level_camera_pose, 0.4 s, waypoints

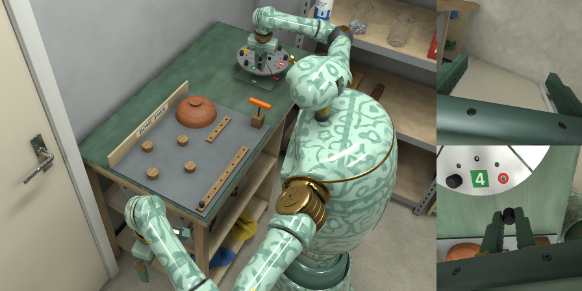R 189 1021 1388, 0 100 1, 94 0 -35, 17. L -145 1010 528, 1 100 0, -32 0 -95, 110. Base. Camera 1178, 2 74 68, 100 -2 0
R547755597500600501594500465017 L464752382501600500468500405110 B500500500

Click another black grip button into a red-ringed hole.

R550757605501600501594500465000
